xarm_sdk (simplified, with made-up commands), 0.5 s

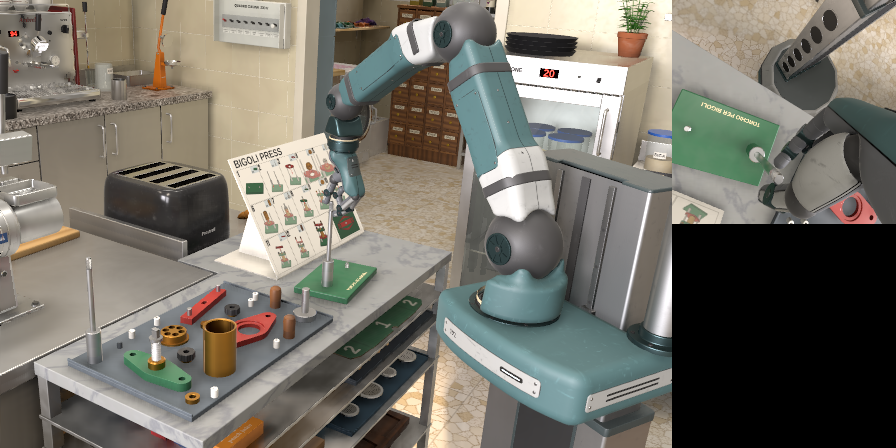R 90 -534 209, 18 -58 -80, -24 76 -60, 11, tips 15 28 125, 16 64 125, 6 45 64. Base. Camera 809 715 670, -48 -82 -33, -87 49 6
arm.set_servo_cartesian([89.6, -534.4, 209.3, -142.9, 0.0, -162.7])
arm.set_gripper_position(102)
arm.move_thumb(14.6, 28.1, 124.6)
arm.move_index(15.8, 64.0, 125.1)
arm.move_middle(6.4, 45.2, 63.6)
base.move(0.0, 0.0, 0.0)

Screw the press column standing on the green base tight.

arm.set_servo_cartesian([88.1, -535.7, 209.1, -142.9, 0.0, -122.4])
arm.set_gripper_position(99)
arm.move_thumb(14.8, 28.3, 124.7)
arm.move_index(14.8, 64.9, 125.0)
arm.move_middle(6.5, 43.2, 70.9)
